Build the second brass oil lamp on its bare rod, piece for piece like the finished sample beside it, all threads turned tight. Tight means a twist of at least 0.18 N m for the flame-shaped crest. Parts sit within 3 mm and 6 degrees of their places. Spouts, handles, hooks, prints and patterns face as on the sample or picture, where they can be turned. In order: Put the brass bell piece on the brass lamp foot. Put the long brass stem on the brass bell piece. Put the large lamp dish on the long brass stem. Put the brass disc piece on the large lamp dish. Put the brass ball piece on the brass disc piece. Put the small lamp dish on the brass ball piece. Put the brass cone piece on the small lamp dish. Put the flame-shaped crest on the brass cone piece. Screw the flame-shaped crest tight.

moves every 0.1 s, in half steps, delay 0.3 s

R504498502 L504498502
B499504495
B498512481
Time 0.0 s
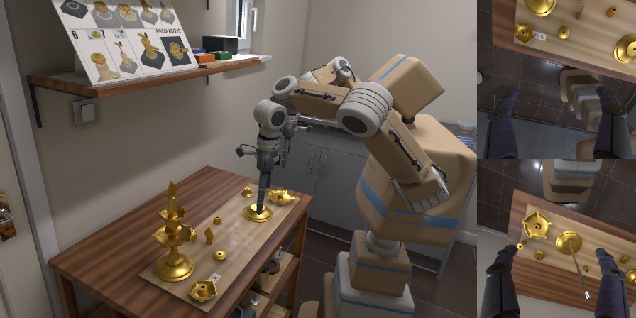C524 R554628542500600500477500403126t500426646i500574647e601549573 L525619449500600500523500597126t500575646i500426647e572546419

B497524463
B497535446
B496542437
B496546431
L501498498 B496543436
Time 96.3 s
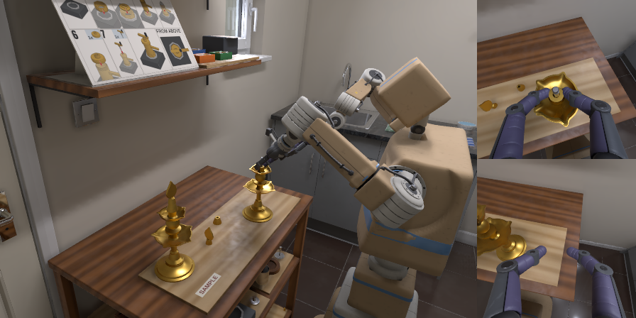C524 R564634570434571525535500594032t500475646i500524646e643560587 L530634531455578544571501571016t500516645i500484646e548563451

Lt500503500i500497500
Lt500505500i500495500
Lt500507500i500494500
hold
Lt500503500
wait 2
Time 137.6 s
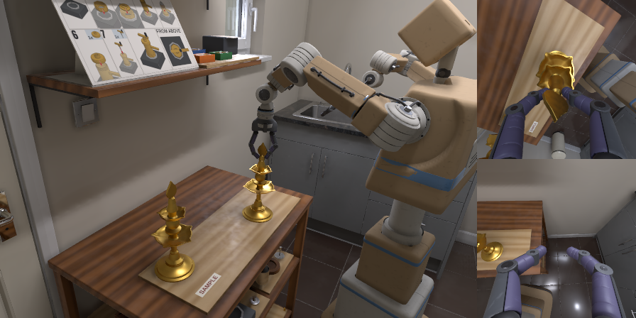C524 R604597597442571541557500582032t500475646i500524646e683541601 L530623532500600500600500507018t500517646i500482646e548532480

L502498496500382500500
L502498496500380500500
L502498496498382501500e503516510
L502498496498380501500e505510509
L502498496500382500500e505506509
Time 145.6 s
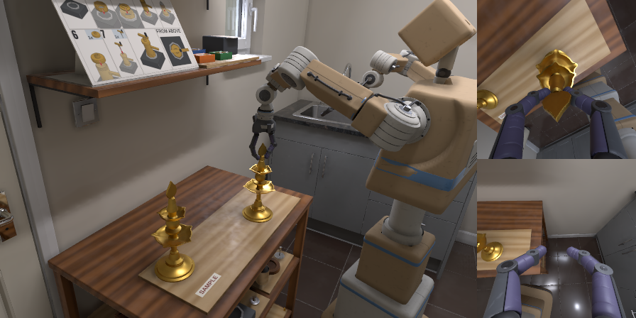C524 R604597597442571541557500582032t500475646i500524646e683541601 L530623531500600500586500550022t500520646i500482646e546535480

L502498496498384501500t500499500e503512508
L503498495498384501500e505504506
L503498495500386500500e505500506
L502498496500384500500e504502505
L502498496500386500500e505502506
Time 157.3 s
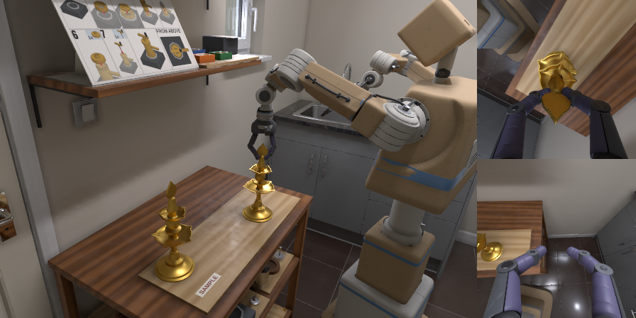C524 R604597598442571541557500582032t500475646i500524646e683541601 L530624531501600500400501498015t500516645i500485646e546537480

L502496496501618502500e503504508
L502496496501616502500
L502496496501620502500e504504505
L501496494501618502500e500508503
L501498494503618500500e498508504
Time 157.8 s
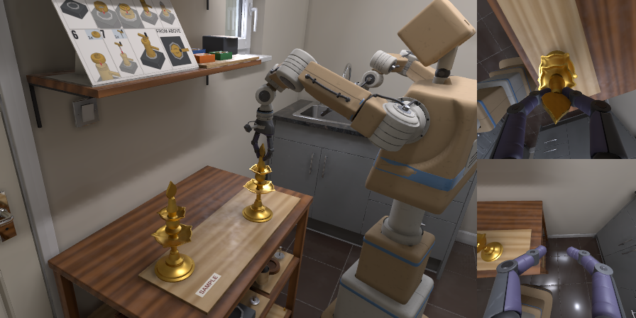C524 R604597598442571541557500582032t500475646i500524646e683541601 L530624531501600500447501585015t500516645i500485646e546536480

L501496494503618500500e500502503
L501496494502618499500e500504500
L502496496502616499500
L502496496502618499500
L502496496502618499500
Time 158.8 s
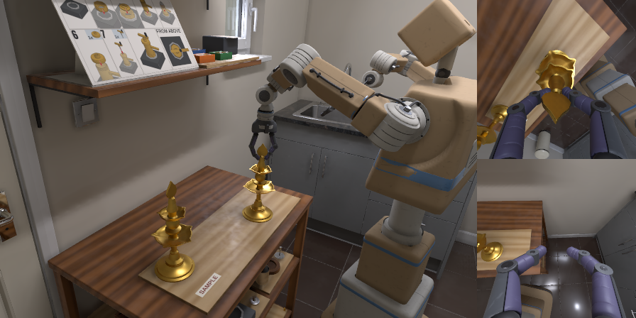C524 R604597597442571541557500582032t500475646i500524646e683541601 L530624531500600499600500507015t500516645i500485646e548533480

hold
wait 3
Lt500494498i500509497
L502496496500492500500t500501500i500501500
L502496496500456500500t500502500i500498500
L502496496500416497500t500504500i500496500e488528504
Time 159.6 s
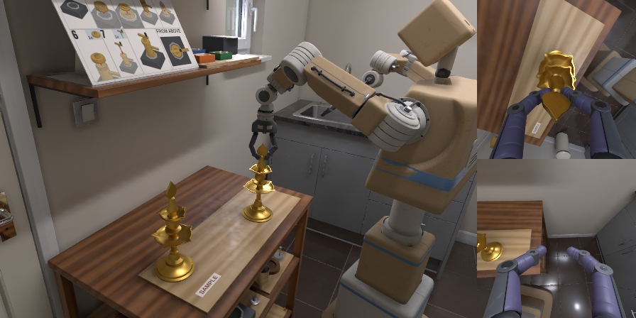C524 R604597597442571541557500582032t500475646i500524646e683541601 L530624531499600500600501494015t500516645i500485646e548532480

L502496496500394497500
L501498494500386500500t500502500
L499498496500390500500i500498500
L502498496500388500500t500501500i500498500
L502498496500388500500
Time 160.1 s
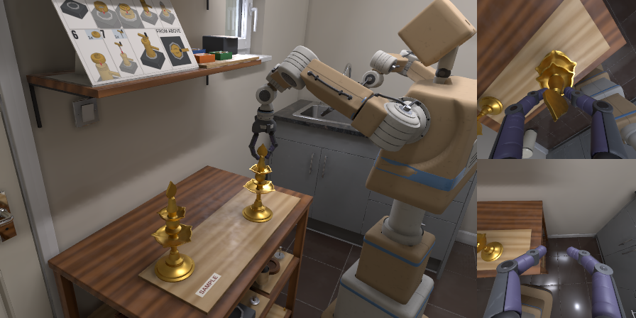C524 R604597597442571541557500582032t500475646i500524646e683541601 L530623531500600500591500542022t500520646i500482646e546535480

L502498496498386501500e503512508
L502498496500388500500i500499500
L503498498500388500500e506502508
L502498496500388500500
L503498498500386500500e507500509
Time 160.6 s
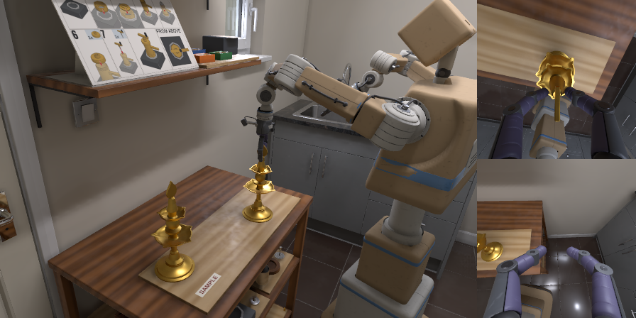C524 R604597597442571541557500582032t500475646i500524646e683541601 L530624531500600500516500599026t500522646i500479646e544540480

L502498496500390500500
L502496496500390500500e506500508
L501498494500390500500
L502498496500388500500e505502506
L503498495500386500500e505500506
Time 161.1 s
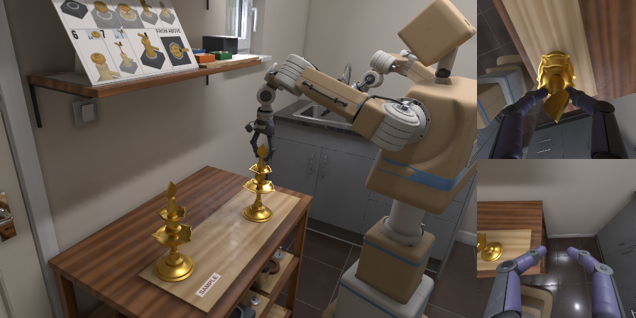C524 R604597597442571541557500582032t500475646i500524646e683541601 L530623532500600500426500568027t500522646i500479646e544540480

L502498496500386500500e506500508
L502498496500388500500e505502506
L502498496500388500500e505504506
L502496496500390500500e505504506
L502498496500388500500e505502506
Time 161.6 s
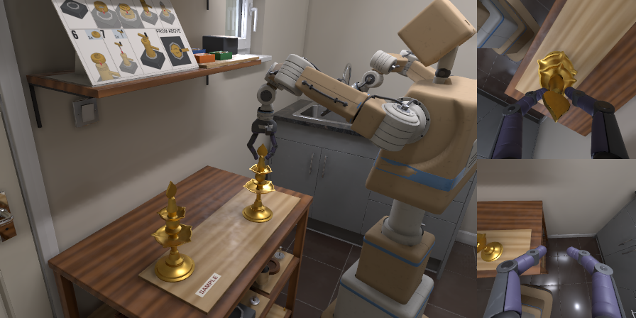C524 R604597597442571541557500582032t500475646i500524646e683541601 L530623531500600500403500477027t500522646i500479646e544540480

L502498496500388500500
L502498496500390500500e504502505
L502498496500386500500
L502496496500388500500e504504505
L502498496500388500500e502504503
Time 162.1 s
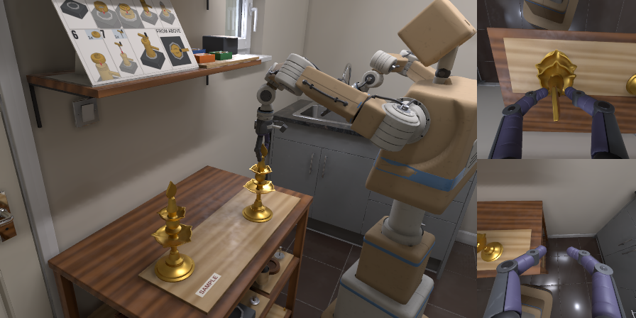C524 R604597597442571541557500582032t500475646i500524646e683541601 L530623531500600500465500406027t500522646i500479646e545540480

L502498496500394500500
L502498496500432500500
L503500495500472500500
L502498496
hold
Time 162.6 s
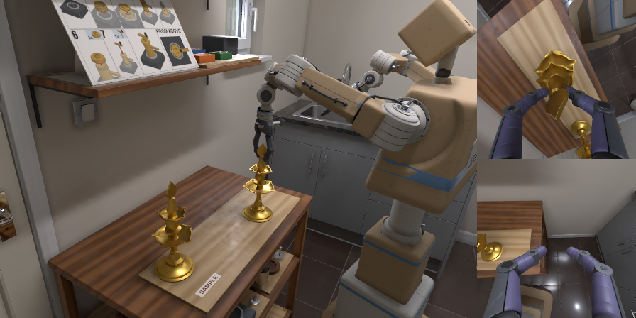C524 R604597597442571541557500582032t500475646i500524646e683541601 L530623532500600500558500418027t500522646i500479646e545540480

hold
Lt500496500i500505500
L502498496500502500500
Lt500496500
L502498496500502500500t500496500i500505500
Lt500496500i500505500
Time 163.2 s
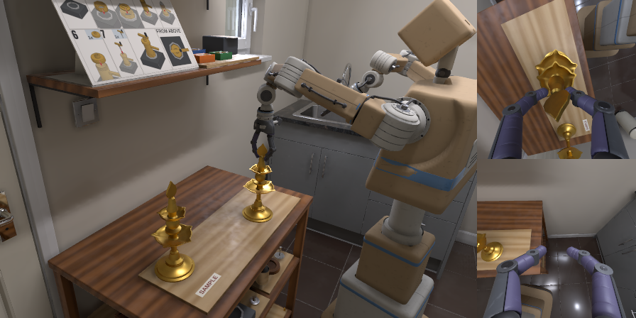C524 R604597597442571541557500582032t500475646i500524646e683541601 L530623531500600500567500426025t500521646i500479646e544541480

L502498496501502502500t500498500i500505500
Lt500497498i500506497
L502498496500510500500t500492496i500513494
L502498496499546498500t500487494i500519491
L503498495502584499500t500488495i500518492e508484504
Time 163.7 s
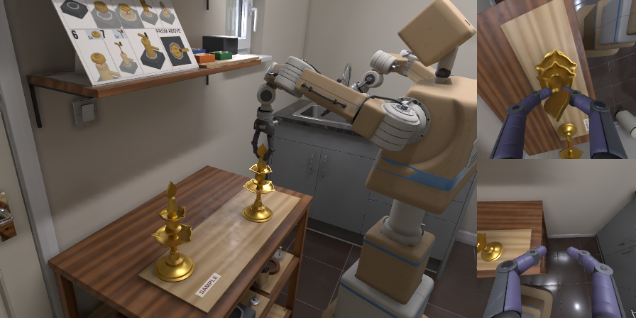C524 R604597597442571541557500582032t500475646i500524646e683541601 L530623532500600500566500425016t500517646i500484647e544541480

L503498495502606499500
L503496495500612500500
L502496496500612500500
L502498496500610500500e506502508
L502498496500610500500
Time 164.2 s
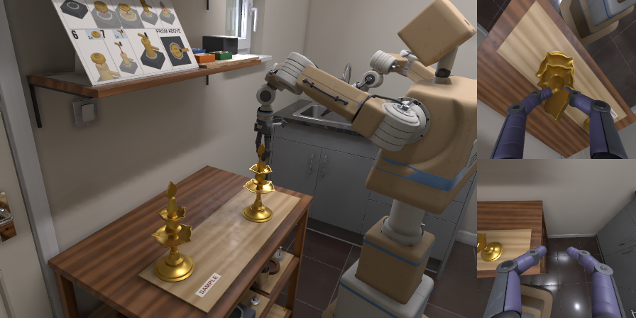C524 R604597597442571541557500582032t500475646i500524646e683541601 L530624532500600500523500403013t500515645i500486646e545538480

L501498494500610500500e501508504
L501496494500610500500
L501498494500612500500e501506504
L502498496500610500500e503508508
L502498496500610500500
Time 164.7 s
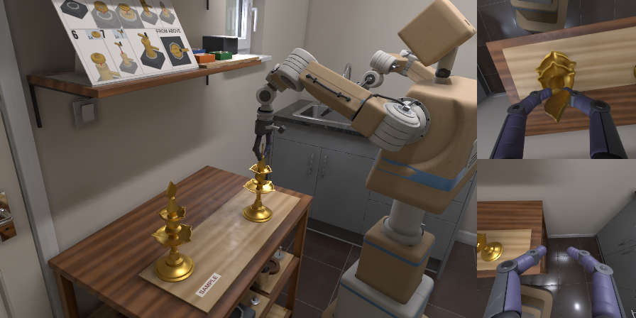C524 R604597597442571541557500582032t500475646i500524646e683541601 L530624532500600500433500426013t500515645i500486646e546536480

L502498496500612500500e505504506
L502496496500612500500e502504503
L501498494500612500500e501508504
L502498496500610500500
L502498496500610500500e504502505
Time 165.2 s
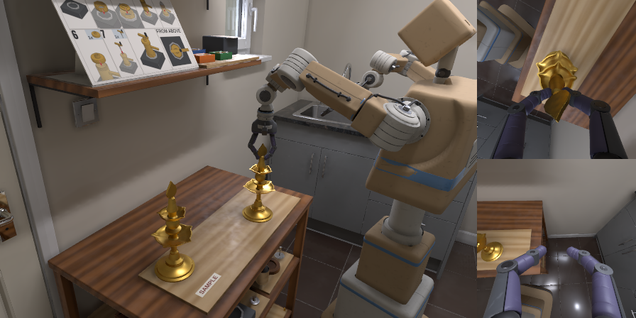C524 R604597597442571541557500582032t500475646i500524646e683541601 L530624531500600500401500513013t500515645i500486646e546536480

L502498496502612499500e501506504
L500498497502610499500e498512504
L502498496500610500500
L502496496501610502500e502504506
L502498496500612500500
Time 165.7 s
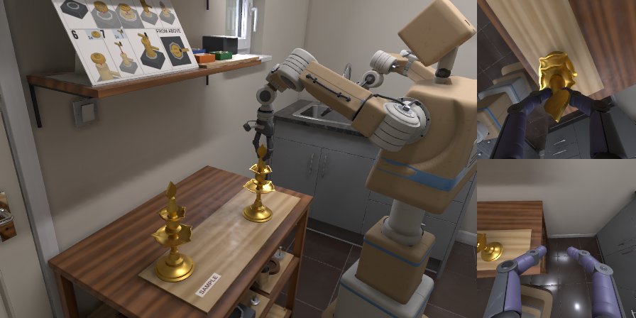C524 R604597597442571541557500582032t500475646i500524646e683541601 L530624531500600500456500590013t500515645i500486646e546536480

L502498496500610500500e502508506
L502496496500612500500e502508506
L502498496502612499500
L502498496502606499500
L503498498500570500500
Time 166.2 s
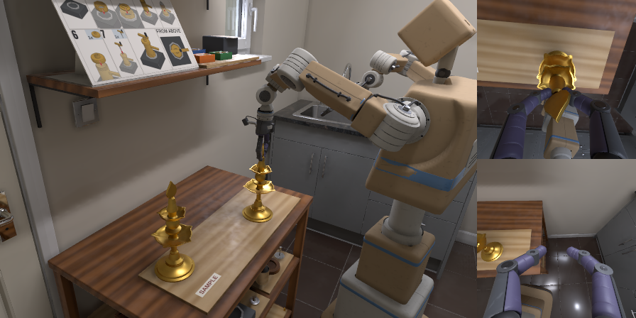C524 R604597597442571541557500582032t500475646i500524646e683541601 L530624531500600500549501587013t500515645i500486646e546536480

hold
hold
L502496496
Lt500491497i500513495
Lt500497499i500505498
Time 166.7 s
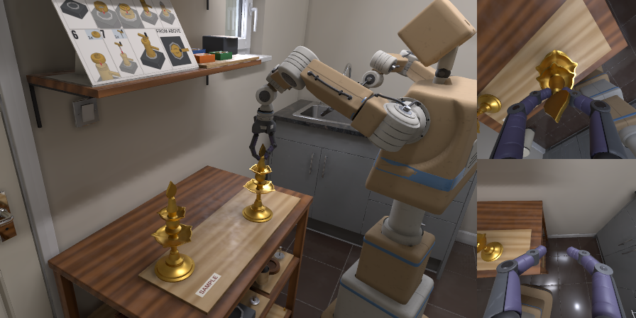C524 R604597597442571541557500582032t500475646i500524646e683541601 L530624531500600500593500535013t500515645i500486646e547535480

L502498496500492500500t500501500i500499500
L502498496500454500500t500503500i500497500
L502498496500410500500t500504500i500496500
L500498497500388500500
L500498497500384500500
L502498496500384500500t500500499
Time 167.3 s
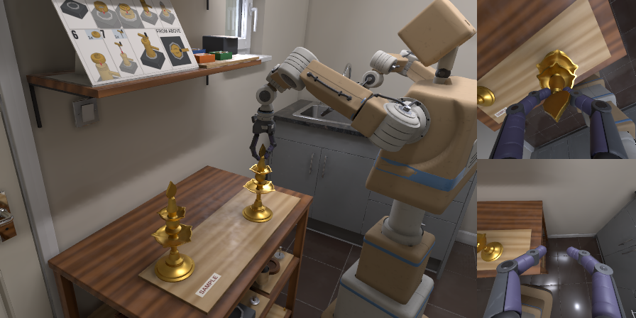C524 R604597597442571541557500582032t500475646i500524646e683541601 L530624531500600500588500547017t500517645i500484646e547535480

L503498495500382500500e498514504
L503498495500382500500i500498500
L502496496500380500500t500501501e505500506
L502498496500384500500
L502498496498382501500t500501501e506502508
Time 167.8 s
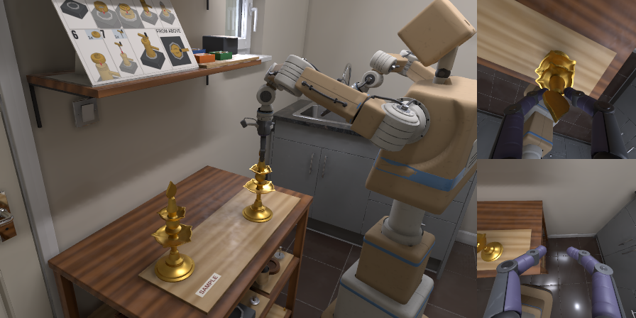C524 R604597597442571541557500582032t500475646i500524646e683541601 L530624531500600500497500600023t500520645i500481646e544540480

L502500496500380500500i500499500e505506509
L502498496500384500500t500501500e506500508
L502498496500382500500e506502508
L502496496500380500500e505502506
L502498496500380500500e505502506
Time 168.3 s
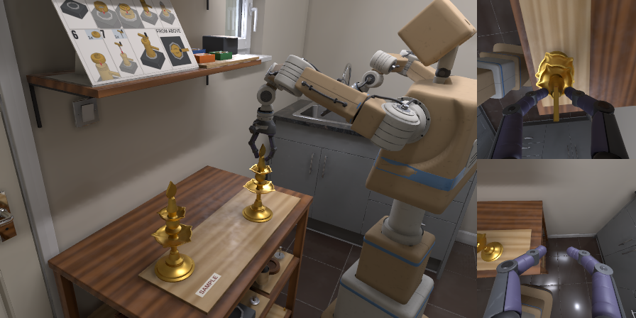C524 R604597597442571541557500582032t500475646i500524646e683541601 L530624532500600500413500549026t500521646i500479646e544540480

L502498496500382500500
L502498496500382500500e505502506
L502498496500382500500
L502496496500382500500e505502506
L502498496500382500500e504502505
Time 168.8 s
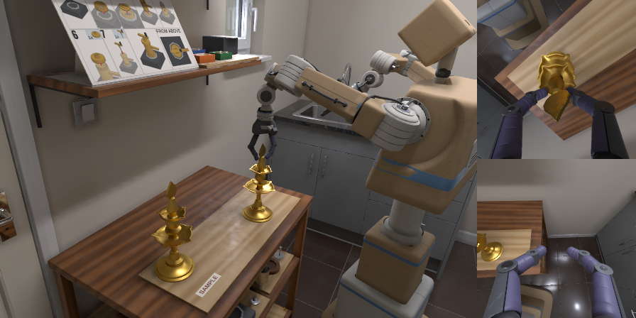C524 R604597597442571541557500582032t500475646i500524646e683541601 L530624532500600500413500450027t500522646i500478646e544540480

L503498495500384500500e504500505
L502498496500382500500e504502505
L501498494500384500500
L502498496500380500500e504504505
L502498496500380500500
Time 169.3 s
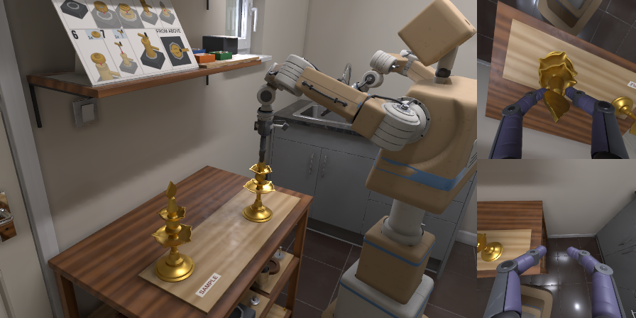C524 R604597597442571541557500582032t500475646i500524646e683541601 L530624532500600500498500400027t500522646i500478646e544540480

L502494496500388500500e504504505
L502484496500430500500
L502472496500472500500
L502466496
L502466496
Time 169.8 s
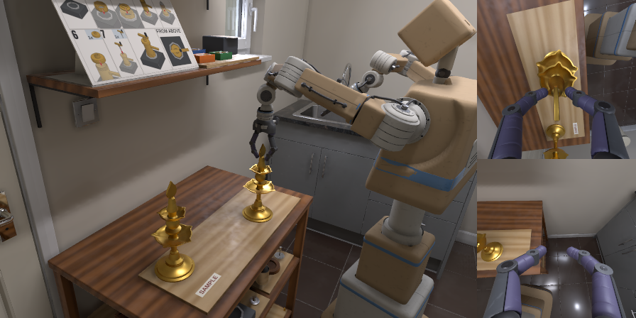C524 R604597597442571541557500582032t500475646i500524646e683541601 L530623532500600500583500444027t500522646i500478646e544541480

L502478496
L503490495500500500500
hold
hold
hold
